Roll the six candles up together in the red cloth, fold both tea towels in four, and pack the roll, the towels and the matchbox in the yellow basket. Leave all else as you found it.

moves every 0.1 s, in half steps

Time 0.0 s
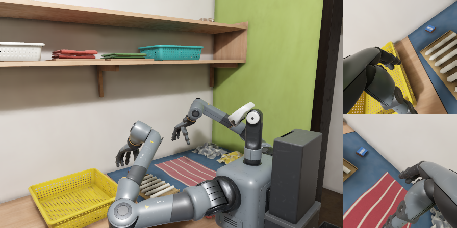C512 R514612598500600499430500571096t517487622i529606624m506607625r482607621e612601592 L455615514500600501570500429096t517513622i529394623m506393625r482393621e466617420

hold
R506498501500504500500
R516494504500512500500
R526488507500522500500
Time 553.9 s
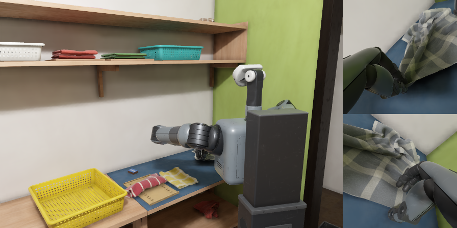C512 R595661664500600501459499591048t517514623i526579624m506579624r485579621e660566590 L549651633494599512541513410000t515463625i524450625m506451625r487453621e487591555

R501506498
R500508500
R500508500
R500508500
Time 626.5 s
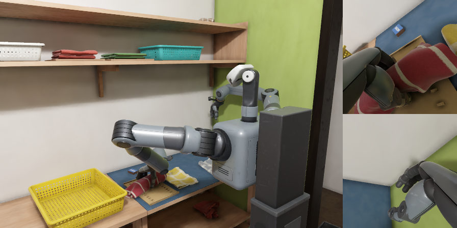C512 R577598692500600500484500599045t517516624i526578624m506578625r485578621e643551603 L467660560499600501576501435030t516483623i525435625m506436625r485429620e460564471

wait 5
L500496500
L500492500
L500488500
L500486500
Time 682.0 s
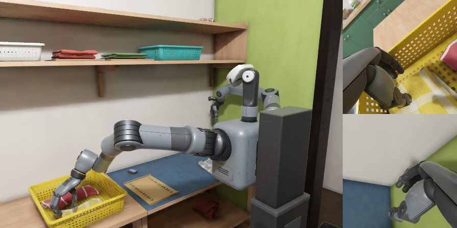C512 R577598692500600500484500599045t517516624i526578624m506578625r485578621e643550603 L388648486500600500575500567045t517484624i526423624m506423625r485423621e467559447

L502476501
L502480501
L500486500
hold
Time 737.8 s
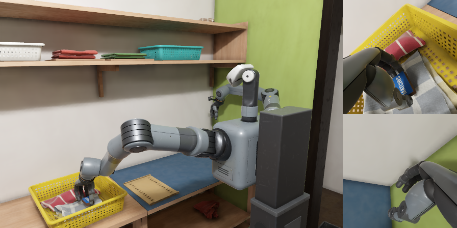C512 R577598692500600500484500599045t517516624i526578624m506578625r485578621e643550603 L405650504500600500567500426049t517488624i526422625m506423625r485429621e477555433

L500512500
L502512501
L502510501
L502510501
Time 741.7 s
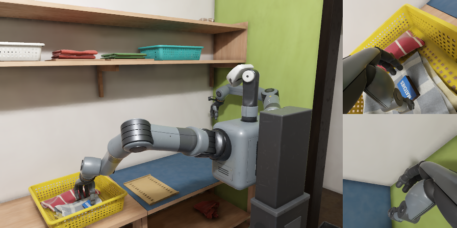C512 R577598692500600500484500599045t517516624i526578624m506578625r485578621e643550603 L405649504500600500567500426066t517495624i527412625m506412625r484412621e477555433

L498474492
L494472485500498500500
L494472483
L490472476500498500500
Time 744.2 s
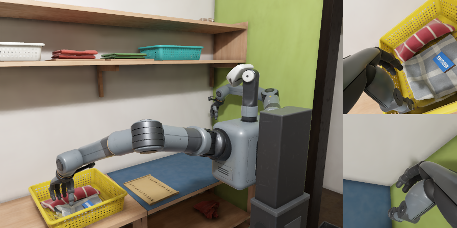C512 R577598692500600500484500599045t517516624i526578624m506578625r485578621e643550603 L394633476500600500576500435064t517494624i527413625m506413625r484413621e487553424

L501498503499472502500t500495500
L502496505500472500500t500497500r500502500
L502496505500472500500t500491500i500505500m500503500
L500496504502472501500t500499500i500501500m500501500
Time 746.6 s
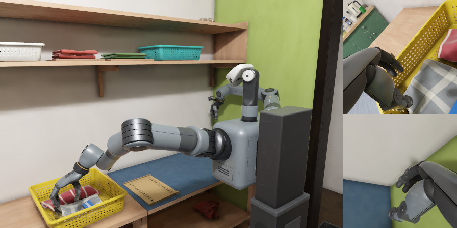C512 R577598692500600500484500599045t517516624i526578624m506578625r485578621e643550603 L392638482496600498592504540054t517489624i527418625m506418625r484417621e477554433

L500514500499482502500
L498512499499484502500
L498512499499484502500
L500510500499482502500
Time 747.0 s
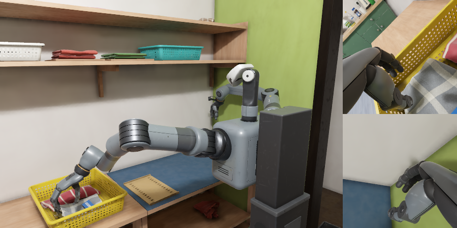C512 R577598692500600500484500599045t517516624i526578624m506578625r485578621e643550603 L392640481496600497586505550054t517489624i527418625m506418625r484417621e474556436

L500508500497482501500
L498506499497482501500
L500506500499482502500
L500504500499484502500
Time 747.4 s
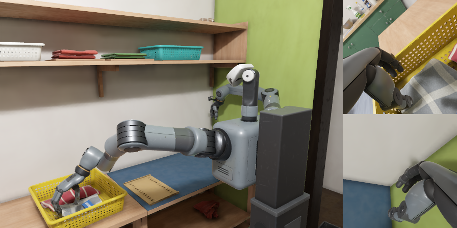C512 R577598692500600500484500599045t517516624i526578624m506578625r485578621e643550603 L392642481495600495578507562054t517489624i527418625m506418625r484417621e472557439

L500500500499490502500
hold
L500500500
hold
hold
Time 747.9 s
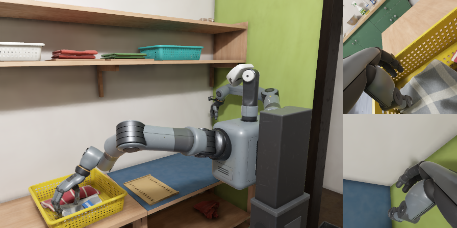C512 R577598692500600500484500599045t517516624i526578624m506578625r485578621e643550603 L392642481495600495574508567054t517489624i527418625m506418625r484417621e471558440

L500504500
L502510501
L502514501
L500518500
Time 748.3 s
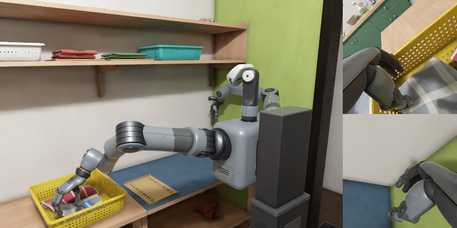C512 R577598692500600500484500599045t517516624i526578624m506578625r485578621e643550603 L392645482495600495574508566054t517489624i527418625m506418625r484417621e471558441

L500520500
L500520500
L502520501
L502518501
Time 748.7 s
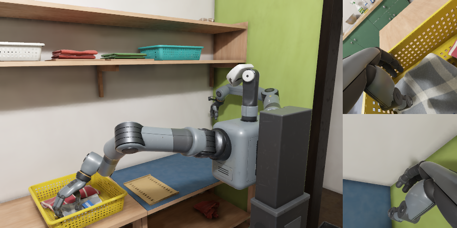C512 R577598692500600500484500599045t517516624i526578624m506578625r485578621e643550603 L392649482495600495574507566054t517489624i527418625m506418625r484417621e469559442

L502518501503500499500
L500520500
L500520500
L502520501
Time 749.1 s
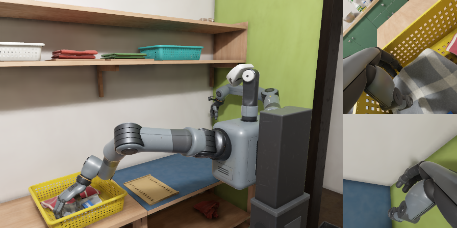C512 R577598692500600500484500599045t517516624i526578624m506578625r485578621e643550603 L392654482495600496574506567054t517489624i527418625m506418625r484417621e468561444

L502516501
L500510500
hold
hold
L500500500
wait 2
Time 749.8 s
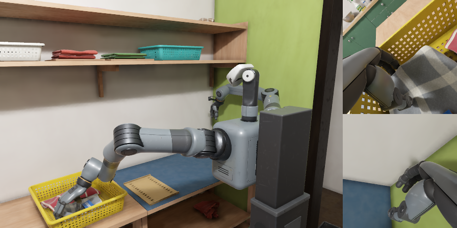C512 R577598692500600500484500599045t517516624i526578624m506578625r485578621e643550603 L392656482495600496574507567054t517489624i527418625m506418625r484417621e468562444

L502500501496500503500
L502498501494500506500
L502498501493500508500
L504498502490500510500
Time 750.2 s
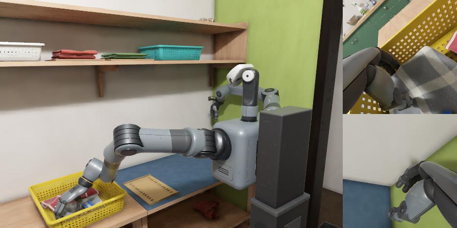C512 R577598692500600500484500599045t517516624i526578624m506578625r485578621e643550603 L392655482492599493574511566054t517489624i527418625m506418625r484417621e467562445

L503498504491500509500
L501498503494500506500
L500498500498500504500
hold
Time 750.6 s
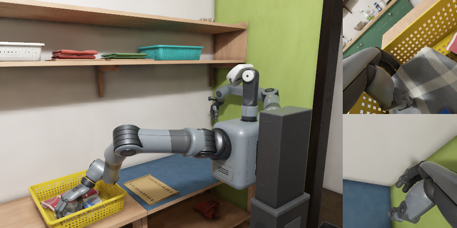C512 R577598692500600500484500599045t517516624i526578624m506578625r485578621e643550603 L392655482487598487573518566054t517489624i527418625m506418625r484417621e467563446

hold
L502500501499500502500t500495500i500505500m500505500r500505500
L504500505
L506500506499500502500t500495500i500505500m500506500r500505500
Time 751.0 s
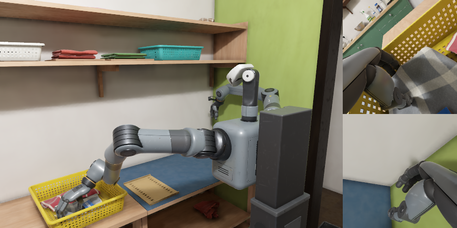C512 R577598692500600500484500599045t517516624i526578624m506578625r485578621e643550603 L393655482486598487573519566050t517487624i527420625m506420625r484420621e467563446

L504500505498500504500t500496500i500505500m500506500r500505500
L505500503t500496500i500505500m500506500r500505500
L505500503497500501500t500496500i500505500m500506500r500505500
L504500505497500501500t500496500i500505500m500506500r500505500
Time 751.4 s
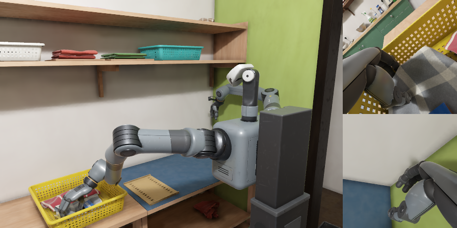C512 R577598692500600500484500599045t517516624i526578624m506578625r485578621e643550603 L394655483484598486573521565038t517481624i526427625m506428625r485426621e467563446

L504500505499500502500t500496500i500505500m500506500r500505500
L504500505499500502500t500496500i500505500m500506500r500505500
L505500503499500502500t500495500i500505500m500506500r500505500
L504502505498500504500t500495500i500505500m500506500r500505500
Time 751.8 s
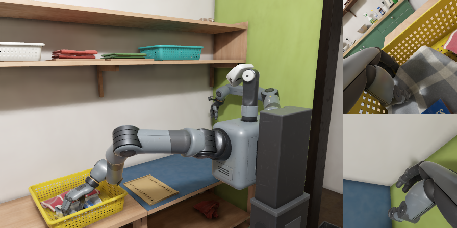C512 R577598692500600500484500599045t517516624i526578624m506578625r485578621e643550603 L395655484483597485572523565025t517476624i525434625m506436625r486433621e466564447

L504500505t500495500i500505500m500506500r500505500
L505500503497500501500t500495500i499505500m500506500r500505500
L505500503497500501500t500495500i499505500m500506500r500505500
L504500505499500502500t500494500i499506500m500506500r500505500
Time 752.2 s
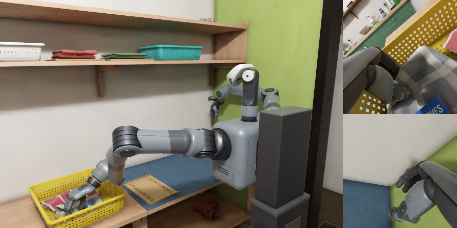C512 R577598692500600500484500599045t517516624i526578624m506578625r485578621e643550603 L396655485481597483572525565012t517470624i525440625m506443625r486439621e466564447

L504500505499500502500t500494500i499506500m500507499r500505500
L504500505498500504500t500494500i499506500m500507499r500505500
L505502503t500494499i499507499m500506499r500506500
Lt500493500i499507499r500506500
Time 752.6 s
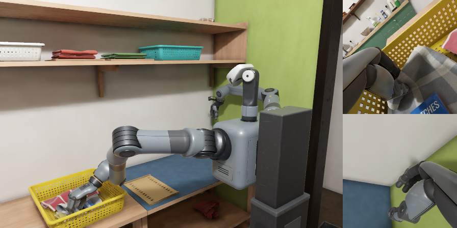C512 R577598692500600500484500599045t517516624i526578624m506578625r485578621e643550603 L397655486479596482571527564001t517465624i524446625m506450625r487446621e466565448

Lt500493499i499506498r501506500
L500500500t500491497m500504498r500505500
Lt501484495i499509497m500506497
Lt502479493i499512496m500508496
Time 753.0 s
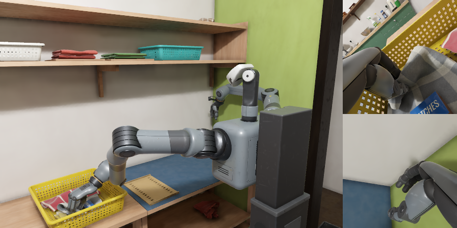C512 R577598692500600500484500599045t517516624i526578624m506578625r485578621e643550603 L397655486479596482571527564000t517464625i524448625m506450626r487452622e466565448

hold
hold
L498496499501500498500
L499492497502500496500
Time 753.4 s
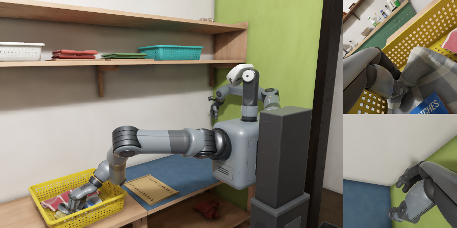C512 R577598692500600500484500599045t517516624i526578624m506578625r485578621e643550603 L397655486480596482572527564000t517465625i524449625m506450626r487452621e466564448

L497486496503500495500
L496482495506500494500
L496482495506500494500
L496484495506500494500
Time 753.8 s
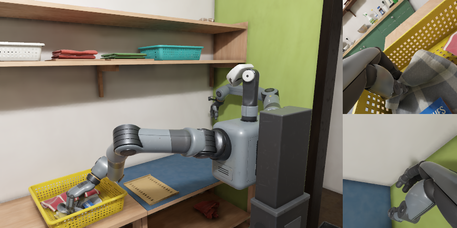C512 R577598692500600500484500599045t517516624i526578624m506578625r485578621e643550603 L396652485483598485572522565000t517465625i524449625m506450626r487452621e467562445

L494484494507500492500
L496484495507500492500
L496484495506500494500
L496484495506500494500
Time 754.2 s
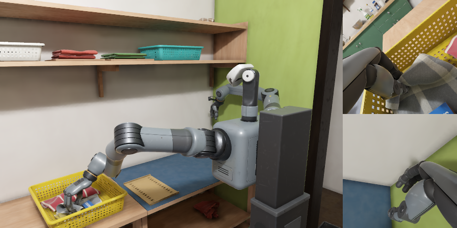C512 R577598692500600500484500599045t517516624i526578624m506578625r485578621e643550603 L395649485489599490574515566000t517465625i524449625m506450626r487452621e469560443

L497486496506500494500
L496486498506500494500
L495486497507500492500
L496486495507500492500
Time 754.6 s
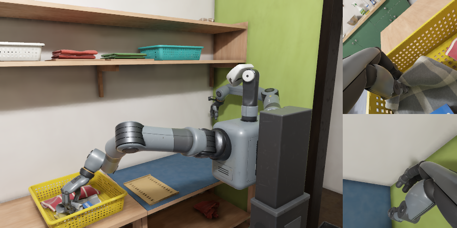C512 R577598692500600500484500599045t517516624i526578624m506578625r485578621e643550603 L394645484494600495574508566000t517465625i524449625m506450626r487452621e470559441

L497488496506500494500
L497488496506500494500
L497490496506500494500
L496492498
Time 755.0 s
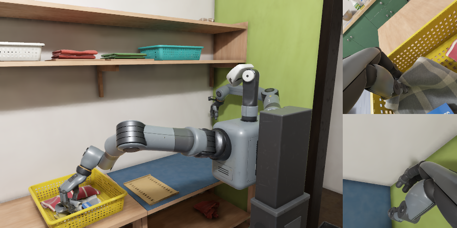C512 R577598692500600500484500599045t517516624i526578624m506578625r485578621e643550603 L394643484499600499575501567000t517465625i524449625m506450626r487452621e471557440

L498496499501498498500
hold
L500500500500500500500
hold
hold
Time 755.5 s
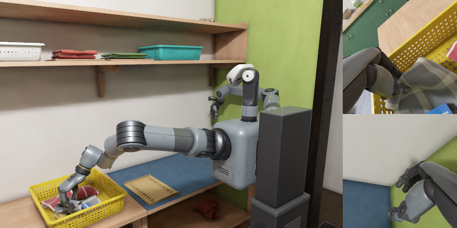C512 R577598692500600500484500599045t517516624i526578624m506578625r485578621e643550603 L394643484500600500574500567000t517465625i524449625m506450626r487452621e471557440

L499498497t502480493m500507497
Lt501489496i500502499m500498499r499492501
L497498496t500508499i501484501m500486500r498481501
L497498496t500520499i503473500m500472499r498474500
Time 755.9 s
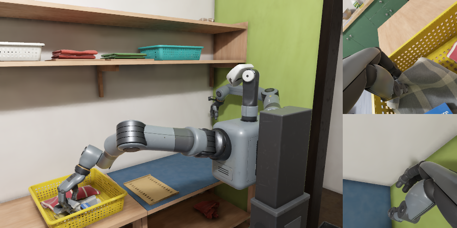C512 R577598692500600500484500599045t517516624i526578624m506578625r485578621e643550603 L393642483500600500574500567008t517467624i524442626m506442625r486440622e471557440

L497498496t500524499i503474499m500475499
L496498498t500516499m500484499r499491499
L495500497r499492499
L497500496t500501500
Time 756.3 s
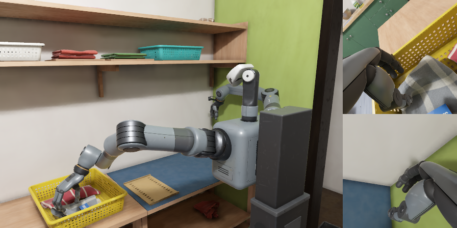C512 R577598692500600500484500599045t517516624i526578624m506578625r485578621e643550603 L393642482500600500574500567050t517487623i527420625m506421625r485423621e471557440

L497498496m500499500
L497498496
L496498498
L496498495
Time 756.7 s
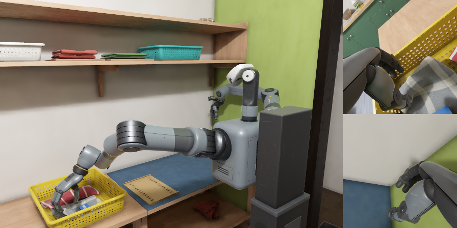C512 R577598692500600500484500599045t517516624i526578624m506578625r485578621e643550603 L392642482500600500574500567050t517487623i527420625m506420625r484420621e472557440

hold
L497500496
hold
hold
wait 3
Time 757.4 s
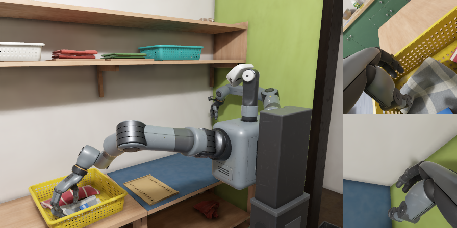C512 R577598692500600500484500599045t517516624i526578624m506578625r485578621e643550603 L391642481500600500574500567050t517487623i527420625m506420625r484420621e472557440

L500492500500502500500
L498484499500506500500
L496476498500508500500
L497472496500510500500
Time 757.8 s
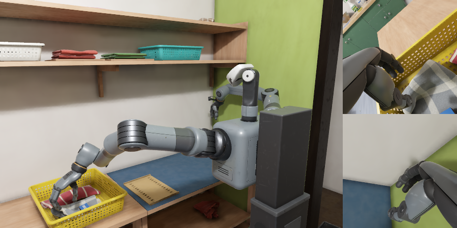C512 R577598692500600500484500599045t517516624i526578624m506578625r485578621e643550603 L391638481500600500577500563050t517487623i527420625m506420625r484420621e473556438

L497470496500512500500
L497470496500512500500
L496476498501510498500
L498484499501506498500
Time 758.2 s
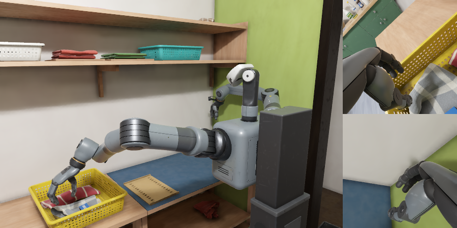C512 R577598692500600500484500599045t517516624i526578624m506578625r485578621e643550603 L390632480500600500582500557050t517487623i527420625m506420625r484420621e475554436

L498492499
hold
hold
hold
L503500499500514500500
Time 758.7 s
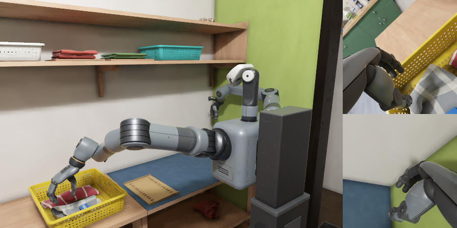C512 R577598692500600500484500599045t517516624i526578624m506578625r485578621e643550603 L390632480501600500582499557050t517487623i527420625m506420625r484420621e475554435

L503498499500526500500
L502498496500530500500e516502479
L502498496500532500500
L501498498502532501500
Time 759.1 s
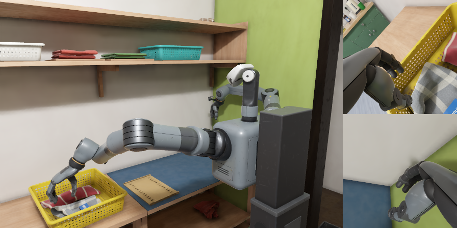C512 R577598692500600500484500599045t517516624i526578624m506578625r485578621e643550603 L390631480500600500592500540050t517487623i527420625m506420625r484420621e479554431

L501498494500530500500
L502498496500530500500
L502496496502530501500
L503498495502530501500
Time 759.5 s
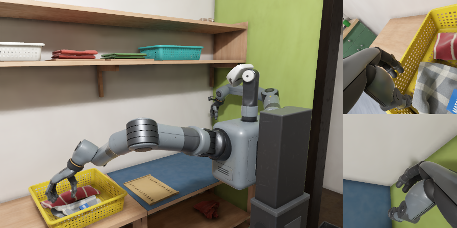C512 R577598692500600500484500599045t517516624i526578624m506578625r485578621e643550603 L391631479500600500598500518050t517487623i527420625m506420625r484420621e483553428

L502498492501530498500
L502498492501530498500
L502498492500528500500
L504500493500528500500
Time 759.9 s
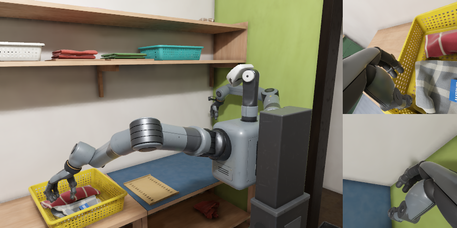C512 R577598692500600500484500599045t517516624i526578624m506578625r485578621e643550603 L391630477500600500600500492050t517487623i527420625m506420625r484420621e486552425

L504500493500528500500
L502500492500528500500
L502502492500528500500
L503502495500528500500
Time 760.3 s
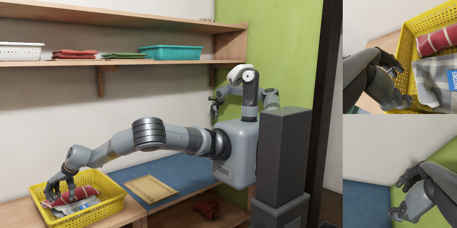C512 R577598692500600500484500599045t517516624i526578624m506578625r485578621e643550603 L392630476500600500596500473050t517487623i527420625m506420625r484420621e488551424

L503502495501528498500
L503502495501528498500
L503502495500528500500
L501502494500528500500
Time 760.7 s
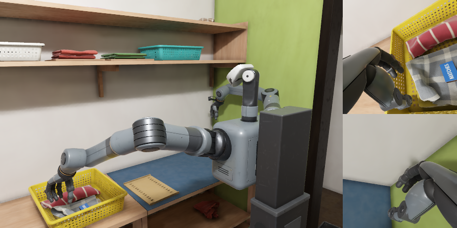C512 R577598692500600500484500599045t517516624i526578624m506578625r485578621e643550603 L392631475500600500587500451050t517487623i527420625m506420625r484420621e488551423

L500502496500528500500
L501502498500528500500
L503502499500526500500
L501500498500516500500
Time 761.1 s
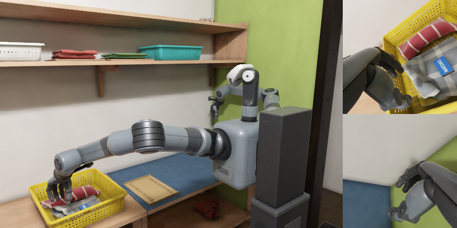C512 R577598692500600500484500599045t517516624i526578624m506578625r485578621e643550603 L393632474500600500575500434050t517487623i527420625m506420625r484420621e487553423

hold
L500500500
hold
hold
hold
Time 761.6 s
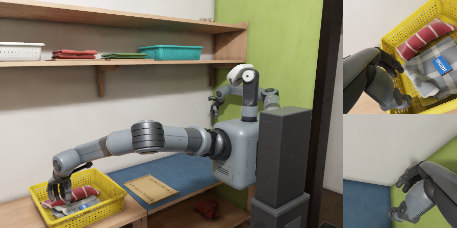C512 R577598692500600500484500599045t517516624i526578624m506578625r485578621e643550603 L393632474500600500574500432050t517487623i527420625m506420625r484420621e487554424

L501500498499488502500t500494500i499506500m500506500r500506500
L502498501501478503500t500488500i499511500m500511500r501511500
L503496504501474503500t500488500i499512500m500512500r501512500
L504498505501472503500t500490500i499506500m500510500r501510500
